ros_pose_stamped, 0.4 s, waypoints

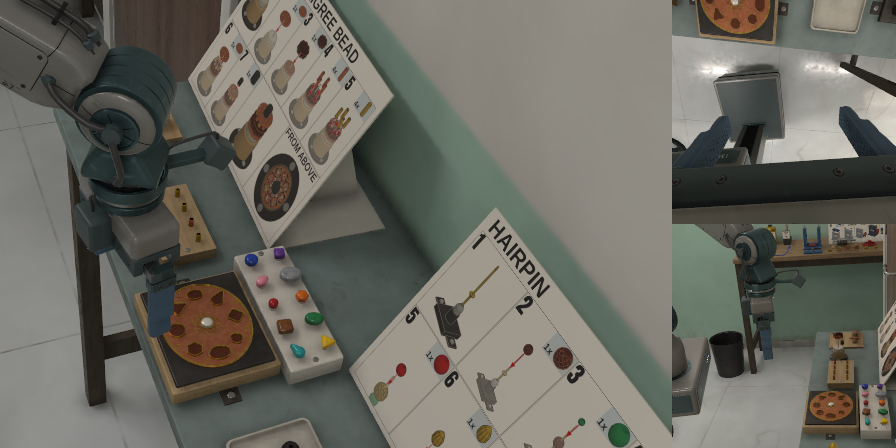R 389 -263 284, 0 0 -100, 0 -100 0, 110. Base. Camera 124 -809 984, 50 52 -70, 81 -57 15
pose: {position: {x: 0.3886, y: -0.2635, z: 0.2843}, orientation: {x: -1.000, y: 0.000, z: 0.000, w: 0.000}}
gripper: {position: 0.1100}
base: {forward: 0.0000, left: 0.0000, turn_left: 0.000}

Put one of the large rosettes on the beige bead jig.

base: {forward: 0.0109, left: 0.0000, turn_left: -0.010}
